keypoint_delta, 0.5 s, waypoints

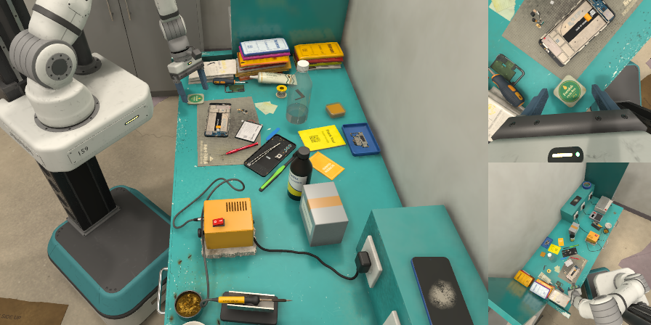R -171 835 1076, 23 94 -24, -65 -3 -76, 86. Camera 869, 0 74 67, 100 0 0

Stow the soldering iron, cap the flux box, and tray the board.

R502518500498502500498500501
